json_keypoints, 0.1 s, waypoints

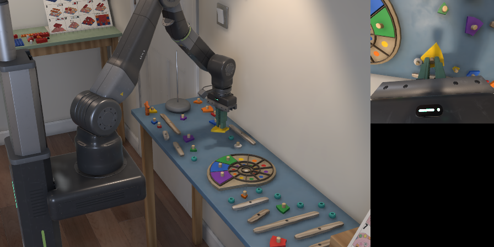R 549 123 89, 0 1 -100, -30 96 1, 11. Base. Camera -278 -1510 981, 35 83 -44, 92 -39 -2
{"arm": {"points": [549.8, 121.9, 209.0, 553.7, 108.3, 88.9, 544.7, 137.5, 89.2]}, "base": [0.0, 0.0, 0.000]}

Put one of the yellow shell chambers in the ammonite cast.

{"arm": {"points": [556.8, 72.7, 205.8, 555.6, 62.7, 85.8, 556.5, 83.0, 85.8]}, "base": [0.1, -0.6, 0.000]}
